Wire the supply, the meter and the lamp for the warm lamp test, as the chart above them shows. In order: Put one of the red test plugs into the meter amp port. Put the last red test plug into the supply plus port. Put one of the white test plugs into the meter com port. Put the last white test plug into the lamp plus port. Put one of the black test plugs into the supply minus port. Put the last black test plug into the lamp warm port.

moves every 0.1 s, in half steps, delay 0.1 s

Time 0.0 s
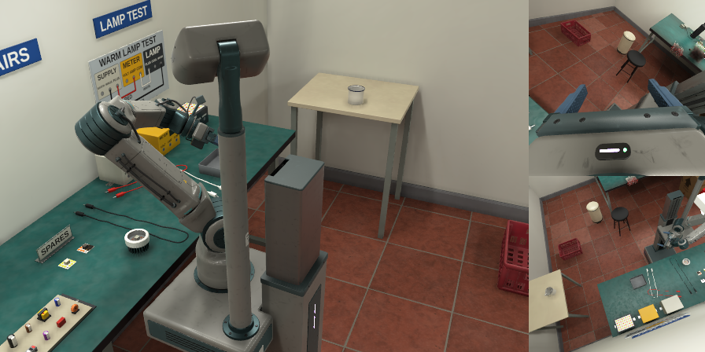C530 R476678591587549497521457412110e408622510

hold
B500500494
B500500479
B500500460
R502500501 B500500449
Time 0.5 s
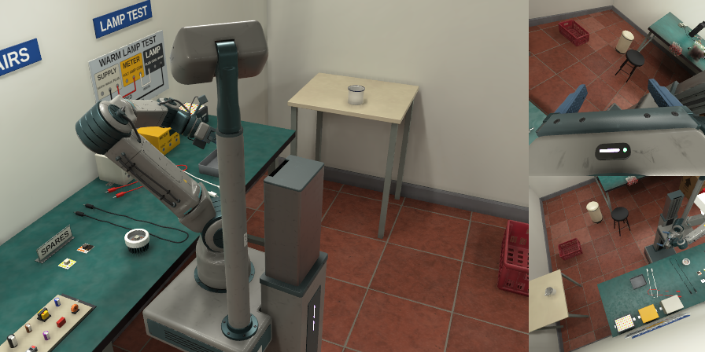C530 R479678591587549494519457411110e408622512

B500500451
B500500465
hold
B500500499
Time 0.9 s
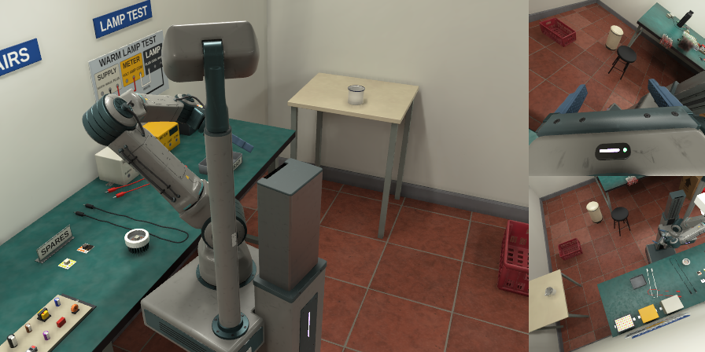C530 R489678591585549483507457410110e409622522

R498500499 B500500502
B500500498
B500500495
B500500492
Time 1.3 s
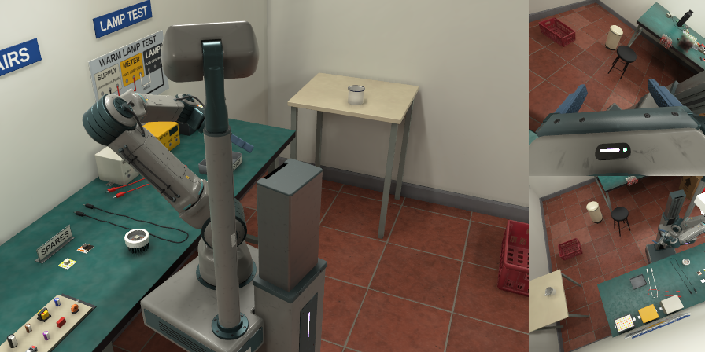C530 R489678591585549483507457410110e409622522

B500500490
B500500489
B500500488
B500500487
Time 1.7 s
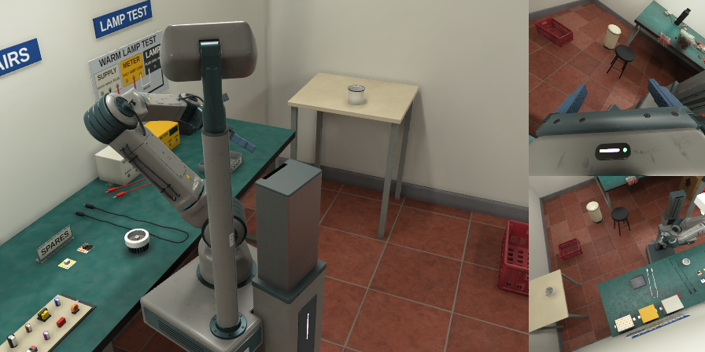C530 R491678591585549481505457410110e409622524

B500500486
B500500485
B500500484
B500500483
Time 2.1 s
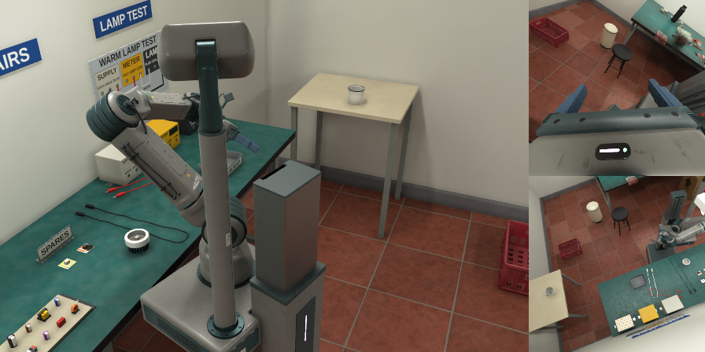C530 R494678591584549478501457410110e410622527

B500500483
B500500483
B500500482
B500500482
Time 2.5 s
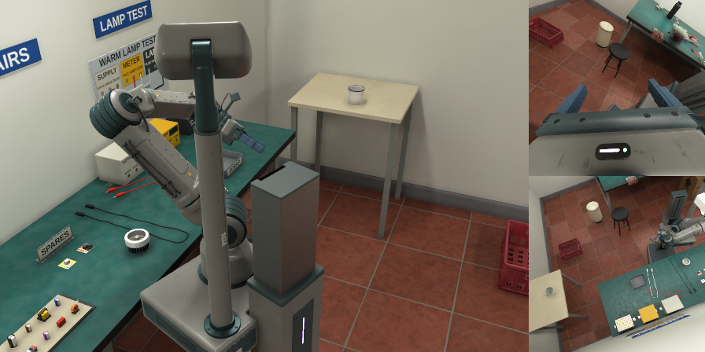C530 R498678590583549473496457410110e411622530

B500500481
B500500482
B500500482
B500500482
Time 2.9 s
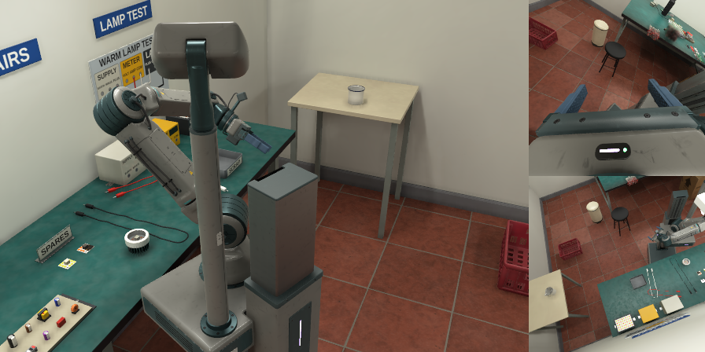C530 R502678589581549469492457410110e412622534

B500500482
B500500483
B500500484
B500500485
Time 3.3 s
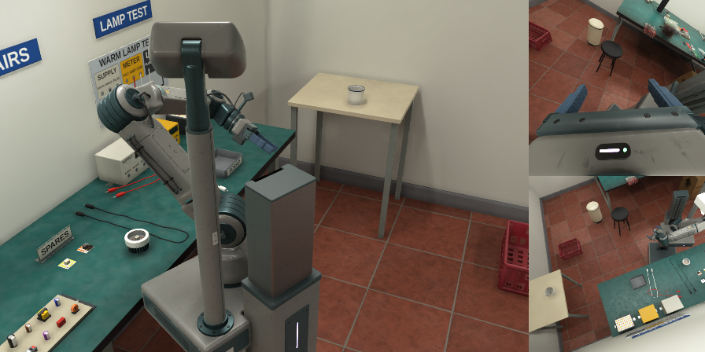C530 R506678588580549465487457411110e413622538

B500500486
B500500487
B500500488
B500500489
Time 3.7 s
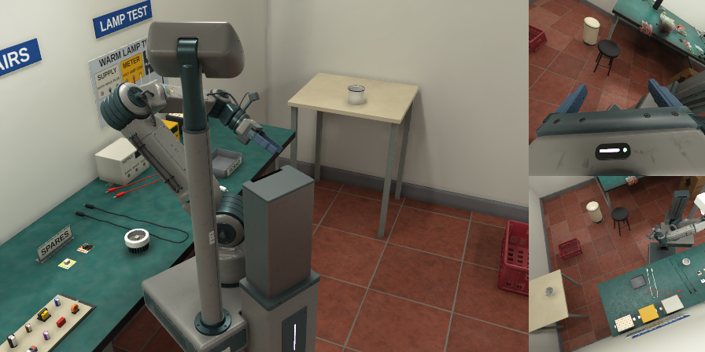C530 R509678587578549462483457411110e414622541

B500500490
B500500492
B500500493
B500500495
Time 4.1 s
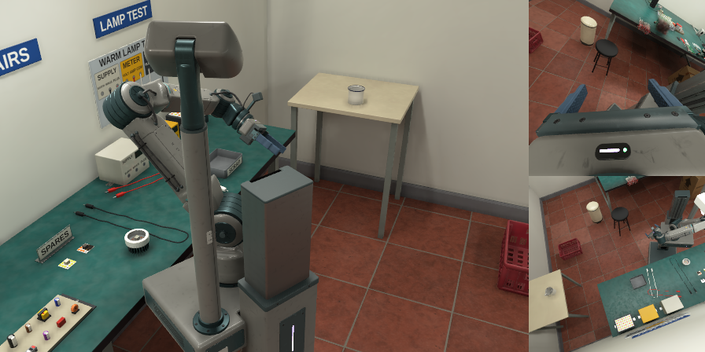C530 R511678586577549460481457412110e415622543

B500500497
B500500499
hold
hold
hold
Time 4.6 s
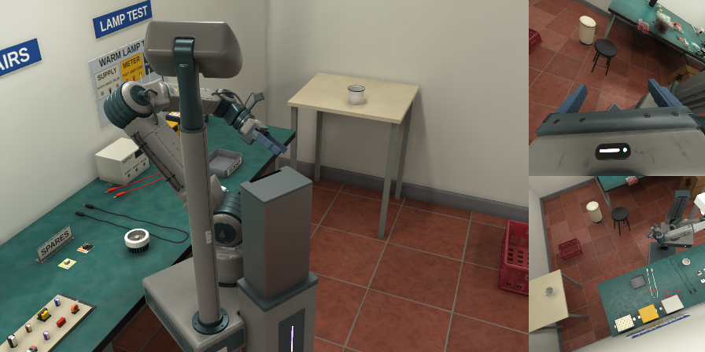C530 R512678586577549459480457412110e415622544

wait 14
B500500499
B499500496
B499500492
B498500487
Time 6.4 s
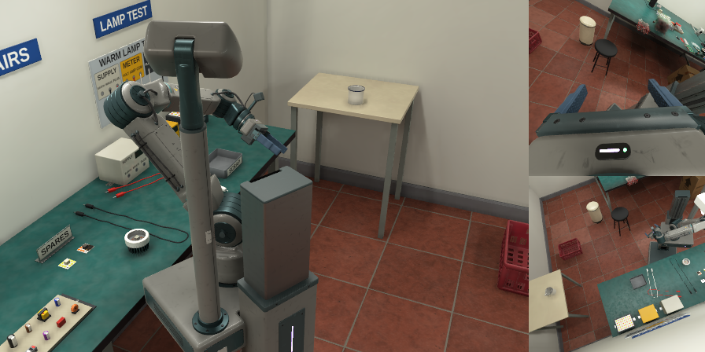C530 R512678586577549459480457412110e415622544

B498500484
B498500483
B498500484
B498500486
